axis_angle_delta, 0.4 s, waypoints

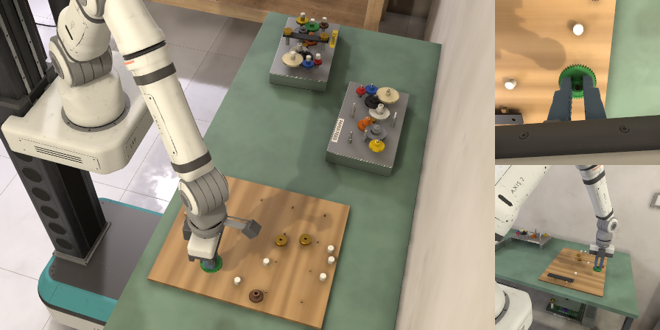R 465 -293 924, 0 0 -100, 10 -100 0, 12. Base. Camera 714 -822 1893, -20 62 -76, 95 31 0

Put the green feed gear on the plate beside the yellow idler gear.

position: 6.8 13.0 2.2; rotation: 0.96 0.28 -0.06 0.1; gripper: 0.0
